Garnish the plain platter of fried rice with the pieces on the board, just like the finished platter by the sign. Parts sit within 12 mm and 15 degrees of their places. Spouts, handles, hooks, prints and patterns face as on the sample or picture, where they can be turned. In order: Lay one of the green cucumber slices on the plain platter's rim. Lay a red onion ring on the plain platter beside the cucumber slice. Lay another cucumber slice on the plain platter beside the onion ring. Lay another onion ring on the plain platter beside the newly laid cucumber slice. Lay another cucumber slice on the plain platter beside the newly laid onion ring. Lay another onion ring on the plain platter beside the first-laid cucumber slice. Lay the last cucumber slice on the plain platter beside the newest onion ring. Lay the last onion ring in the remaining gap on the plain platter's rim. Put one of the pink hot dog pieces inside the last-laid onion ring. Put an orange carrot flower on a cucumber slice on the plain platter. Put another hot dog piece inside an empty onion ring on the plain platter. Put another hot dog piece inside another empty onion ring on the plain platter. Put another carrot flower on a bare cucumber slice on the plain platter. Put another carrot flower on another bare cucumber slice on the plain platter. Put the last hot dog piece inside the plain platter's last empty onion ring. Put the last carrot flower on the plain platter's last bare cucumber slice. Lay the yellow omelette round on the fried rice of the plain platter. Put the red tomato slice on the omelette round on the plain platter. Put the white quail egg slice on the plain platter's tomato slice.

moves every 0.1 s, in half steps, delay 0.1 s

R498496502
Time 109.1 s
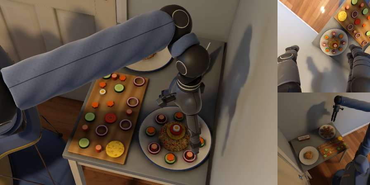C553 R535715386500600500462500593152t500408677i515590678m485590678e428636352

hold
hold
R496498501
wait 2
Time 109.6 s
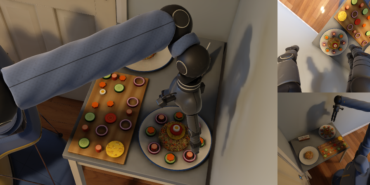C553 R535715386500600500462500593152t500408677i515590678m485590678e428636352

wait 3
Rt500501500i500499500m500499500
R498498502t500509500i500491500m500491500
R498500502t500512500i500488500m500488500
Rt500511499i500489499m500489499
Rt500508499i500490499m500490499
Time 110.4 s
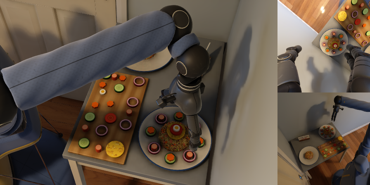C553 R535715386500600500462500593135t500420677i515578678m485578678e429636351

Rt500506500i500489500m500489500
Rt500506500i500488500m500488500
Rt500506500i500488500m500488500
Rt500507500i500488500m500488500
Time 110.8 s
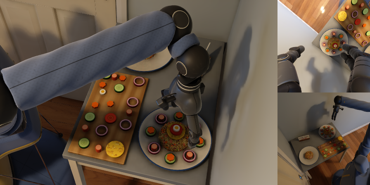C553 R535715386500600500462500593115t500427677i515565678m485565678e429636351

R496496501t500508500i500488500m500488500
R493494503t500509500i500488500m500488500
Rt500509500i500488497m500488497
Rt500509500i500488491m500488491
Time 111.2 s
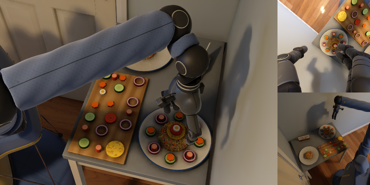C553 R535715386500600500462500593091t500437677i515551678m485551678e428636351

Rt500510500i500487484m500487484
Rt500510500i500490486m500490486
Rt500511494i500496492m500496492
Rt500512488i500499497m500499497
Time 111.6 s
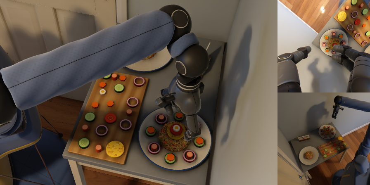C553 R535715386500600500462500593062t500450676i515534662m485534662e428636351

Rt500512484
Rt500510493i500498499m500498499 B498506503
Rt500508502i500493498m500493498 B494517510
Rt500497504i500500501m500500501 B489529517
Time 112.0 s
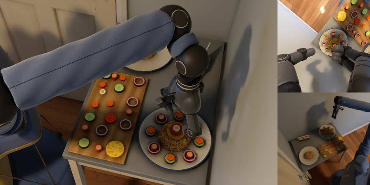C553 R534715388500600500462499592046t500465663i515533660m485533660e428636352

Rt500499496i500502501m500502501 B485540523
Rt500499493 B481549528
B478555532
B477558534
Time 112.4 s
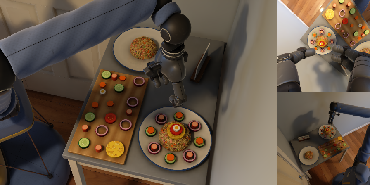C553 R525715417500600500455500589046t500465660i515533660m485533660e423636370

B477557534
B478555532
B481549529
B485541524
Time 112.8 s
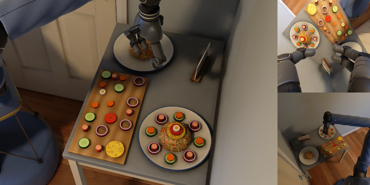C553 R511715452500600500446500584046t500465659i515533660m485533660e413636397

B489531518
B493518511
hold
hold
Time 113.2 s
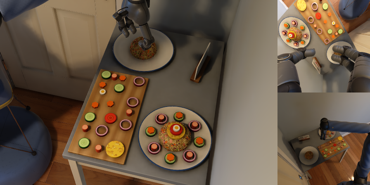C553 R503715469500600500442500582046t500465659i515533660m485533660e408636411

hold
hold
hold
hold
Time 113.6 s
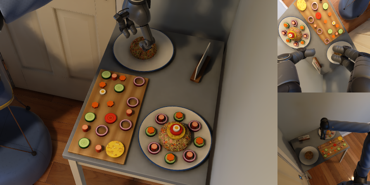C553 R503715468500600500442500582046t500465659i515533660m485533660e407636411

hold
hold
hold
hold
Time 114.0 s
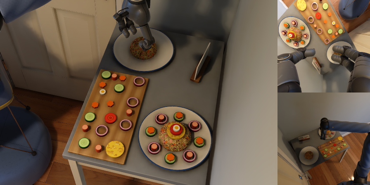C553 R503715468500600500442500582046t500465659i515533660m485533660e407636411

R486506489500494500500e490500490
R476518477500486500500e477502475
R463530462500478498500e471514451
R455542450500474498500
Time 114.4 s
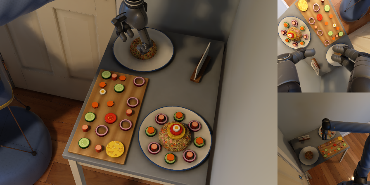C553 R499719464500600500435500576046t500465659i515533660m485533660e402637405

R451550443500470500500
R448554438500466502500
R443556439500464500500
R444556437500464500500
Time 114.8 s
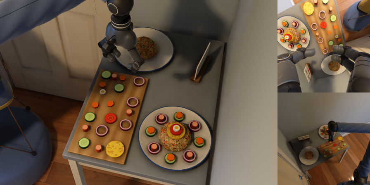C553 R489731450500600501418500558046t500465659i515533660m485533660e394645388

R444556437500466500500
R446556438498466502500
R446558438498466502500e449524453
R445556440498466502500e441518459
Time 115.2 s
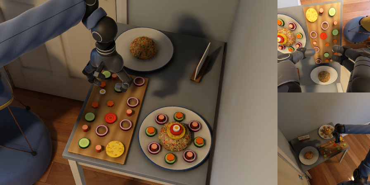C553 R479743438500600501407499537046t500465659i515533660m485533660e388651376

R443556439498466500500e446528454
R445558440498466500500e451538449
R448562438500466500500e453540453
R447562440500468502500e452538457
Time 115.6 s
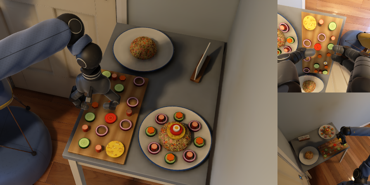C553 R467756425499600500401499512046t500465659i515533660m485533660e375657366

R449564442498468502500
R452564447498470500500
R460560457498476500500
R472552470498482500500
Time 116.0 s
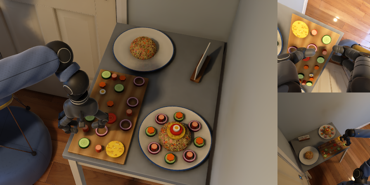C553 R457771413499600501401499489046t500465659i515533660m485533660e364666357

R485540485
R495528495
R500514502
hold
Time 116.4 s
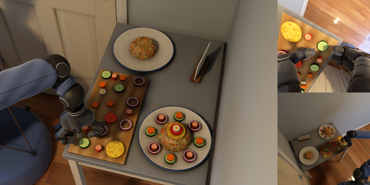C553 R454779409499600500401499483046t500465659i515533660m485533660e362670353

hold
hold
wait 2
R502498502
hold
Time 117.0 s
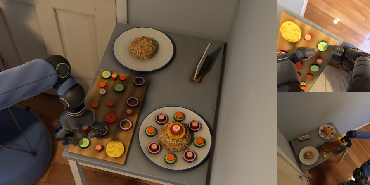C553 R454779409499600500401499483046t500465659i515533660m485533660e362671353

hold
hold
R502516500
R508534500
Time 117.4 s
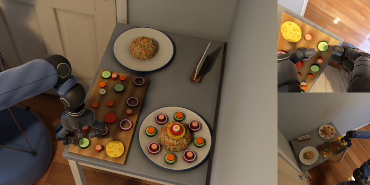C553 R455780409499600500401499483046t500465659i515533660m485533660e363671353

R508542500
R504538499
R500530502
R500520502
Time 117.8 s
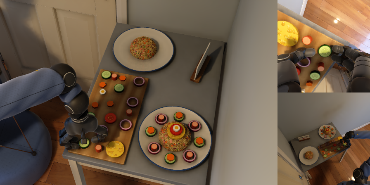C553 R456789409499600500401499483046t500465659i515533660m485533660e367674351

R500510502
hold
hold
R500504500t500504500i500495500m500495500
R500502500
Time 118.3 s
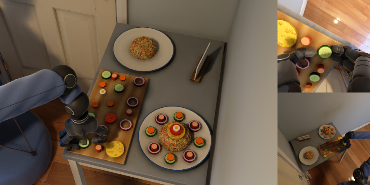C553 R456790409499600500401499483046t500465658i515533660m485533660e369675350

hold
Rt500505501i500496501m500496501
Ri500496501m500496501
Rt500504501i500496501m500496501
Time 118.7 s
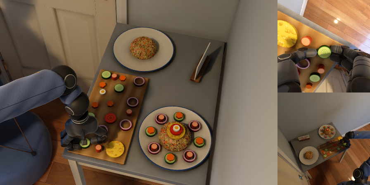C553 R456790409499600500401499483036t500470658i515528660m485528660e368676350

R498502502t500498500i500499500m500499500
Rt500500499
Rt500502498i500499499m500499499
Rt500502499
Rt500503500i500498500m500498500
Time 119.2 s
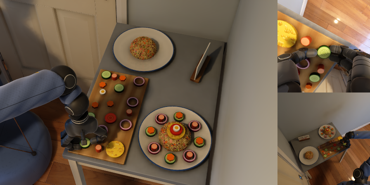C553 R456790409499600500401499483033t500470657i515526659m485526659e368676350

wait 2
R500498502
R500492502
R501482504500498500500
R509464516500496500500
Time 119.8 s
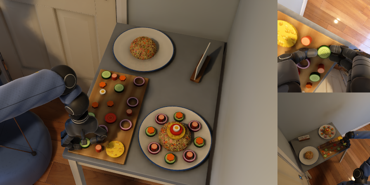C553 R456789409499600500401499483032t500471658i515526660m485526660e368675350

R520454533500492500500
R537454559500486500500
R551462580500480500500
R559470590500476500500
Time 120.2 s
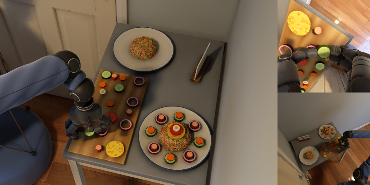C553 R464780421499600499404499473032t500471658i515526660m485526660e379670356

R561476590500476500500
R559480590500478500500e595482546
R557482589502478500500e587480551
R557486588502478498500
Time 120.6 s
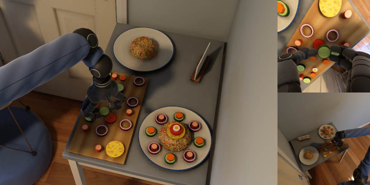C553 R476776437498600498409498459032t500471658i515526660m485526660e395666364

R556488585502478498500
R555488587502478498500
R557488588502478498500
R559490588502476498500
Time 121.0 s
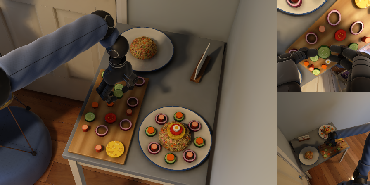C553 R488774456498600498417498444032t500471658i515526660m485526660e412661378

R559492590502476498500
R559494592502476498500
R560494592500476498500e573504570
R561496590501476496500e574514566
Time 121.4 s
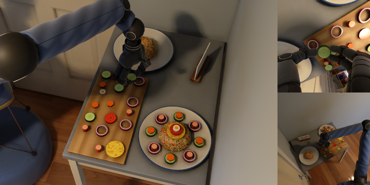C553 R503773479498600498430497429032t500471658i515526660m485526660e431655402

R561498590502476498500e569514570
R559498590502478498500e570522568
R557500588502478498500e570526568
R558504586502478498500e570530568
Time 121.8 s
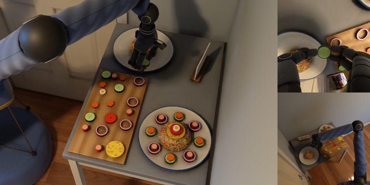C553 R515774496498600498441497419032t500471658i515526660m485526660e442657414

R559504588500476498500e564530575
R559510590501476496500e566538577
R557514591500478498500e561538582
R551522578502480498500e559544568
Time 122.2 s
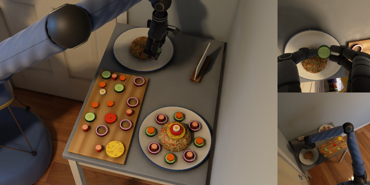C553 R528776515499600498456498410032t500471658i515526660m485526660e455663432

R540532562502484498500e548542553
R523534535502490498500e532532531
R507528514e518524510
R500514502
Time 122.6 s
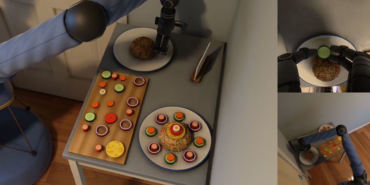C553 R536784526498600498466498406032t500471658i515526660m485526660e465670445

hold
R496498499500500498500
hold
hold
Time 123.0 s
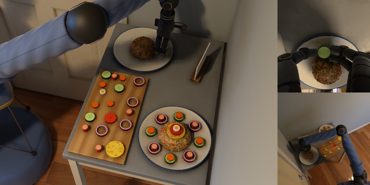C553 R535785526499600499466499406032t500471658i515526660m485526660e465671444

R498502498
R497508493
R496514491
R495516495
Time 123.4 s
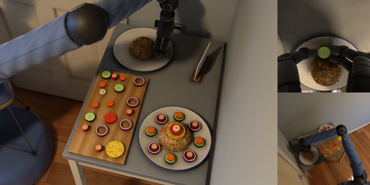C553 R535787525500600499466499406032t500471658i515526660m485526660e466671444

R496516497
R498518500
R498512502
R498504502
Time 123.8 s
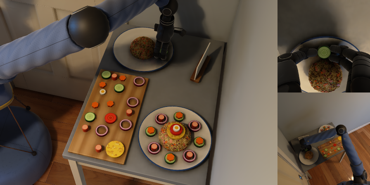C553 R535791525499600499466499406032t500471658i515526660m485526660e467674443

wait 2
R498496500
Rt500501500i500499500m500499500
Rt500499500i500501500m500501500
R498494502t500497500i500503500m500503500
R498484502t500496500i500504500m500504500
R496472497t500495500i500505500m500505500
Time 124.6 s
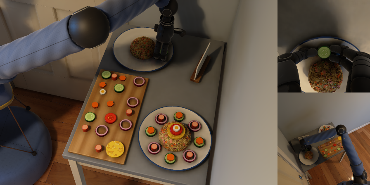C553 R535791524500600499466499406035t500470658i515527660m485527660e467674443

R488462481500504500500i500505500m500505500
R479458463500508500500
R470460437500514500500e481498435
R461466414500518500500e477504414
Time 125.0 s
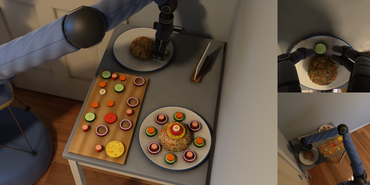C553 R534785521500600499463499407045t500465658i515533660m485533660e464670438

R457474403500520500500e472508406
R457478403498520502500e470512408
R456482405498520502500
R455484403498522502500
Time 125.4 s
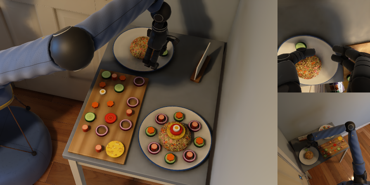C553 R525779501500600500450500413046t500465658i515533660m485533660e457672417

R455486401498522502500
R455488401498520502500
R456490405498520502500e463540411
R456490407498520502500e462540417
